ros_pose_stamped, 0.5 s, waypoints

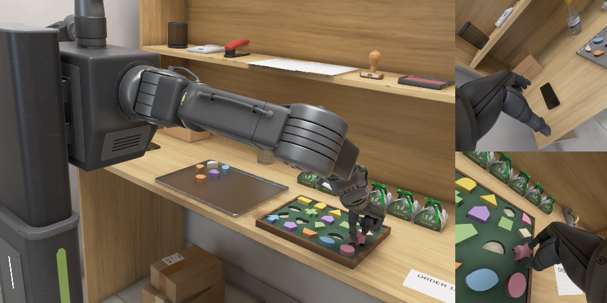R 442 -487 45, 2 1 -100, 95 -30 1, 9, tips 12 24 105, 13 53 106, 6 37 55, -8 35 49, -18 34 45. L 361 413 282, 0 0 -100, -100 0 0, 81, tips 13 10 103, 18 -89 104, 3 -90 105, -11 -90 102, -24 -88 86. Base. Camera -454 -818 552, 72 61 -33, 66 -75 5
right_pose: {position: {x: 0.4415, y: -0.4869, z: 0.0446}, orientation: {x: 0.807, y: 0.590, z: 0.009, w: 0.000}}
right_gripper: {position: 0.0090}
right_thumb: {thumb_x: 0.0125, thumb_y: 0.0236, thumb_z: 0.1047}
right_index: {index_x: 0.0126, index_y: 0.0534, index_z: 0.1060}
right_middle: {middle_x: 0.0058, middle_y: 0.0371, middle_z: 0.0550}
right_ring: {ring_x: -0.0085, ring_y: 0.0348, ring_z: 0.0489}
right_little: {little_x: -0.0180, little_y: 0.0340, little_z: 0.0447}
left_pose: {position: {x: 0.3607, y: 0.4130, z: 0.2817}, orientation: {x: 0.707, y: -0.707, z: -0.001, w: 0.001}}
left_gripper: {position: 0.0806}
left_thumb: {thumb_x: 0.0127, thumb_y: 0.0104, thumb_z: 0.1033}
left_index: {index_x: 0.0177, index_y: -0.0890, index_z: 0.1043}
left_middle: {middle_x: 0.0034, middle_y: -0.0895, middle_z: 0.1052}
left_ring: {ring_x: -0.0105, ring_y: -0.0901, ring_z: 0.1021}
left_little: {little_x: -0.0236, little_y: -0.0879, little_z: 0.0857}
base: {forward: 0.0000, left: 0.0000, turn_left: 0.000}

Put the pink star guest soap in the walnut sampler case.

right_pose: {position: {x: 0.4418, y: -0.4875, z: 0.0304}, orientation: {x: 0.807, y: 0.590, z: 0.010, w: 0.000}}
right_gripper: {position: 0.0000}
right_thumb: {thumb_x: 0.0131, thumb_y: 0.0324, thumb_z: 0.1027}
right_index: {index_x: 0.0138, index_y: 0.0448, index_z: 0.1038}
right_middle: {middle_x: 0.0057, middle_y: 0.0370, middle_z: 0.0555}
right_ring: {ring_x: -0.0088, ring_y: 0.0342, ring_z: 0.0496}
right_little: {little_x: -0.0176, little_y: 0.0340, little_z: 0.0447}
left_pose: {position: {x: 0.3605, y: 0.4134, z: 0.2816}, orientation: {x: 0.707, y: -0.707, z: 0.000, w: 0.001}}
base: {forward: 0.0001, left: 0.0002, turn_left: 0.000}
